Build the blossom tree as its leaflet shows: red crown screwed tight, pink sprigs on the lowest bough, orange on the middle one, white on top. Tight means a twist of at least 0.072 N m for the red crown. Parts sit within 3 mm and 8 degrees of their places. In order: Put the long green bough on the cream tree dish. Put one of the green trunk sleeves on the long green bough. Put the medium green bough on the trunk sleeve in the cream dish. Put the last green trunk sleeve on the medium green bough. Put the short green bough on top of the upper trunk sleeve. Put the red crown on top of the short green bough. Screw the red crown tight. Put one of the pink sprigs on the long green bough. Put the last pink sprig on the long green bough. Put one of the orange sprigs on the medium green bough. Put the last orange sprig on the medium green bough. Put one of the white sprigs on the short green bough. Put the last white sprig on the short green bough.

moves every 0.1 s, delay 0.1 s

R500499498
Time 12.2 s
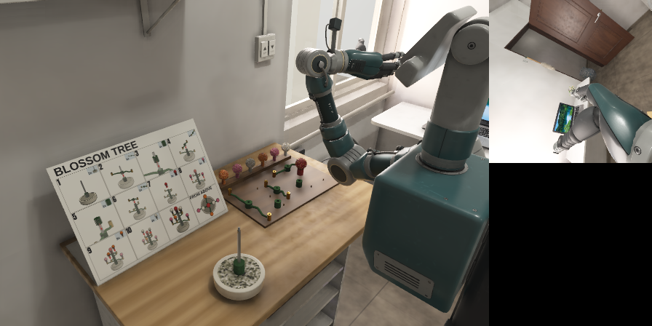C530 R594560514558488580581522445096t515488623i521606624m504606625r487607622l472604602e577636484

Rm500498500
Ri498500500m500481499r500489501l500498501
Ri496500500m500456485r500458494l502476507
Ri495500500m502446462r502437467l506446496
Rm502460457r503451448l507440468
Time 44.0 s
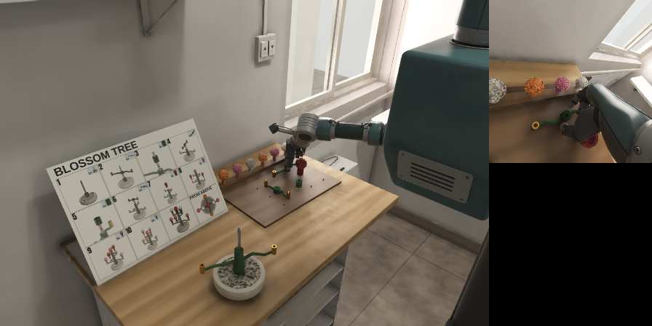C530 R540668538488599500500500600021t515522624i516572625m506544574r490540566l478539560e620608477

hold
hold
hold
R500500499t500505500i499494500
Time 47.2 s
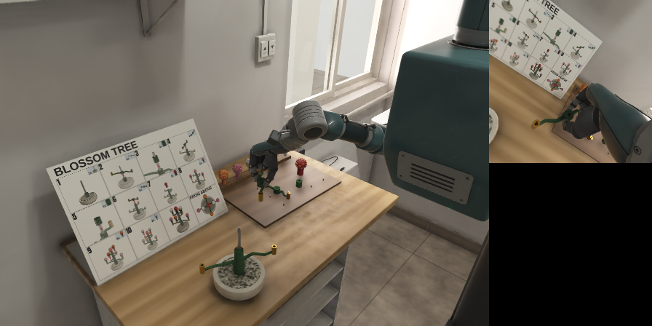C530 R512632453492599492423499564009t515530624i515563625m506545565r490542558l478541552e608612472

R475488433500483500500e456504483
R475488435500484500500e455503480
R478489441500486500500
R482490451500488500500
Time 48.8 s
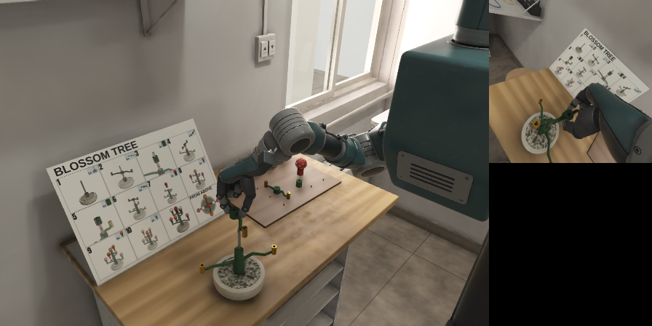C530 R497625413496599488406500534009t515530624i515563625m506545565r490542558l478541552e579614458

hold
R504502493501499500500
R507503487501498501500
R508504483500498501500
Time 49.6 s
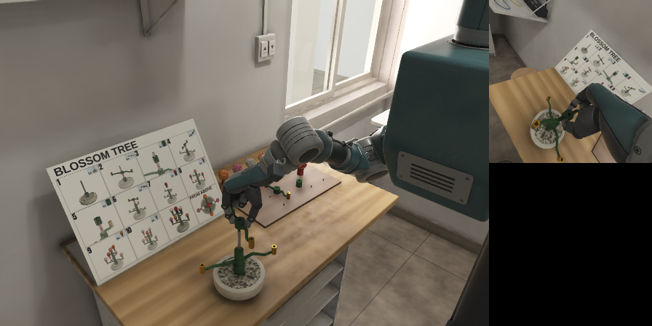C530 R500627408496599489405499531009t515530624i515563625m506545565r490542558l478541552e580616456

R499508500
R500507499
R500506499
R500504499
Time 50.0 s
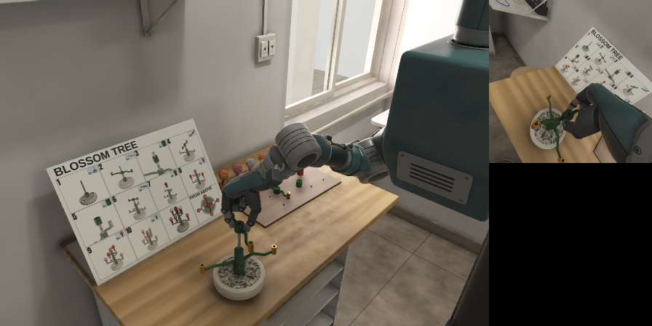C530 R500630408496599489405500531009t515530624i515563625m506545565r490542558l478541552e582616456

hold
hold
R500505499e502499504
R500512499
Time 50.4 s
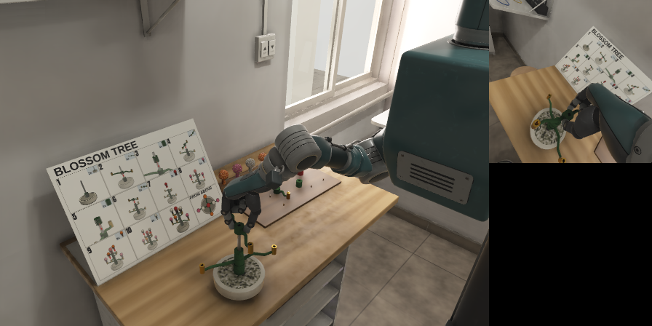C530 R500631408496599488405499531009t515530624i515563625m506545565r490542558l478541552e582616456

R501520499
R501525499
R501524499
R500520499
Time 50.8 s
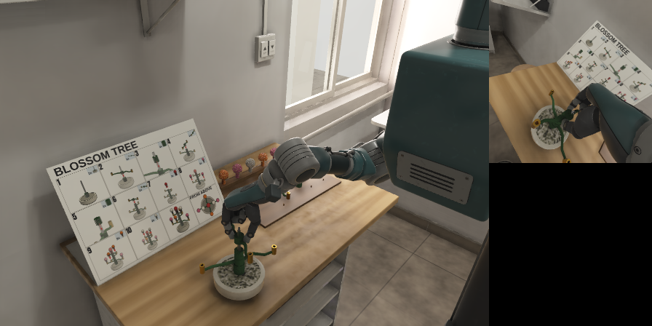C530 R500639408496599489405500531009t515530624i515563625m506545565r490542558l478541552e585618457

R500513499
R500509499
hold
R501502499
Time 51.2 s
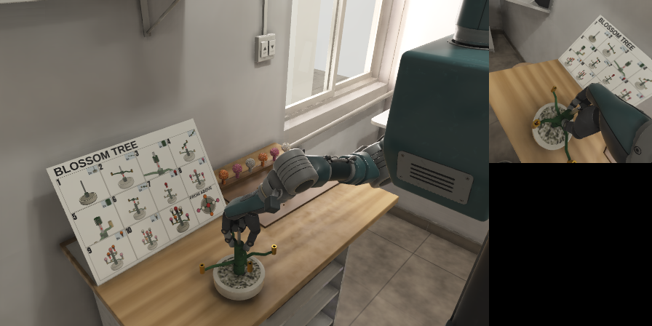C530 R500644408496599488405499531009t515530624i515563625m506545565r490542558l478541552e588619456

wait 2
R500502499500499500500t500503500i501496499
Rt500499500i500499500
Ri500501500
Rt500499500i499502500
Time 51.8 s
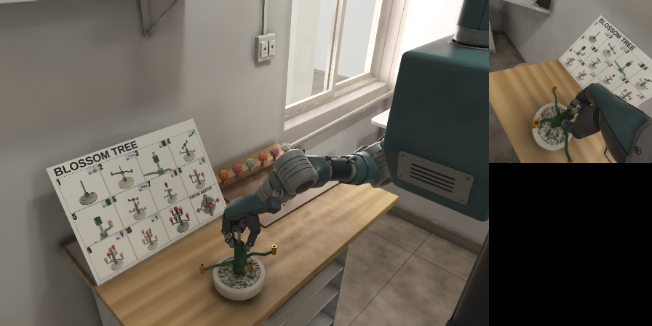C530 R500645408495599488405499530010t515529624i516563625m506545565r490542558l478541552e588619456

Rt500498500i500503500
Rt500497500i500503500
Rt500494500i500506500m500499503r500500502l500499502
Rm500498504l500499504
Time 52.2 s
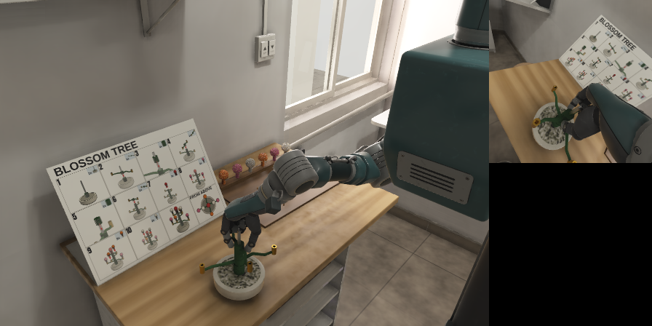C530 R500645408496599488405499530015t515526624i515567626m506545565r490542558l478541552e588619456

Rm500500503r500497504
R500498499t500499500m500500502r500497504l500500503
R501491500m500500505
R502483503500501500500r500500502l500500502
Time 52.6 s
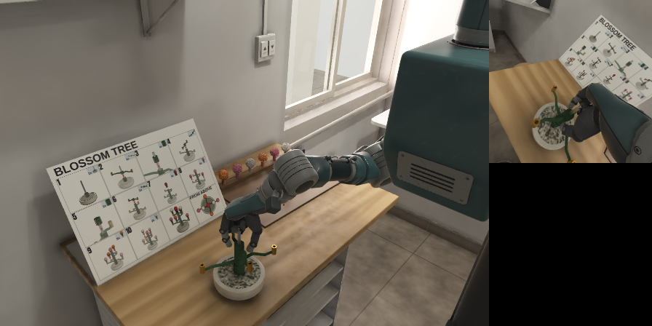C530 R500644408496599488405499530020t515522624i515571626m506544569r490539563l478540557e588619456

R506478514500502501500r500501503l501499502
R511479525500503501500l501499502e511492520
R516489530498506503500m500500501e523495520
R518499529497510505500e533500514
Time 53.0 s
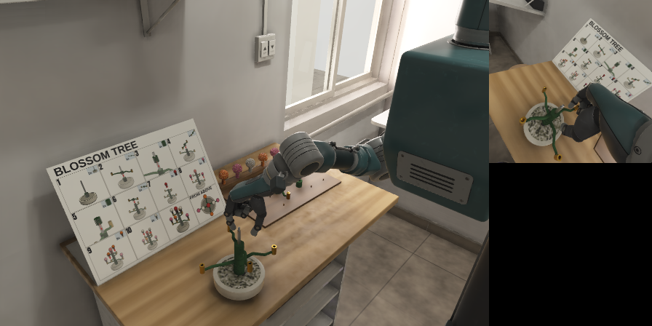C530 R503636415494599488406498533020t515522624i515572626m506543573r490540566l479539559e590617460

R518506525496513506500
R516506523496516507500
R516509524495517508500
R518510529495517508500
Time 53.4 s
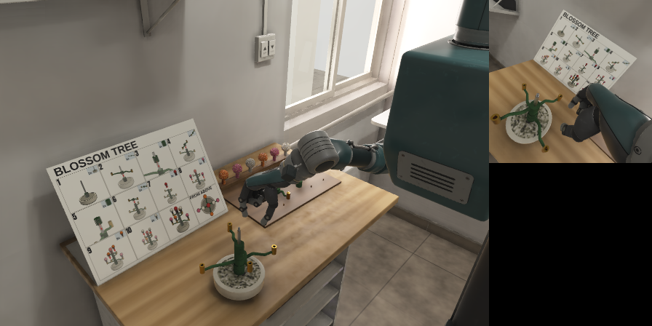C530 R509638426482597484415493551020t515522624i515572626m506543574r490540566l479539560e604618464

R522513535496517508500
R524514540496517508500e549493503
R526516544496517508500e550488505
R527517547496516508500e548485505
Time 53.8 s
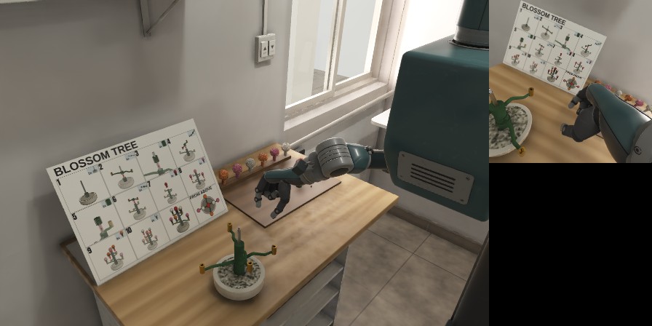C530 R517643441468593484430488571020t515522624i515572626m506543574r490540566l479539560e623618464

R527518548496515507500e545483503
R527518548496514507500e541482502
R527517548496515507500e536482500
R527517547496516507500e532485498
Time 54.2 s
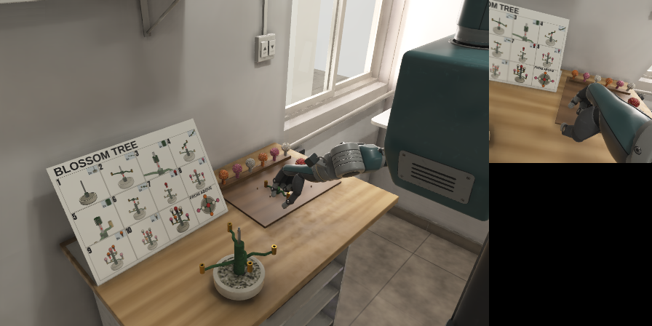C530 R528650462455588486448487584020t515522624i515572626m506543574r490540566l479539560e641611466

R527516547496516507500
R526516547496517508500
R525514546495517508500
R524513543495518508500e514497491
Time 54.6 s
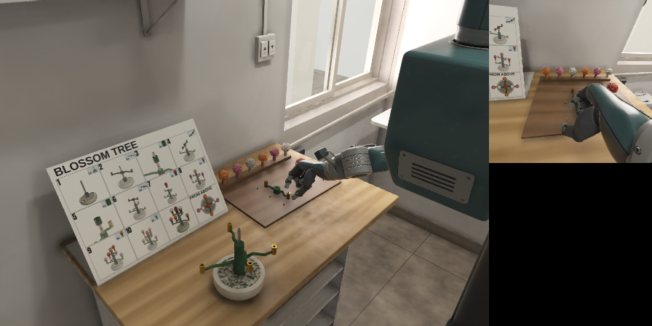C530 R538657482444582492470489595020t515522624i515572626m506543574r490540566l479539560e652606464

R522512540495518508500
R520511537496518508500
R518509534496517508500
R516507531496517507500
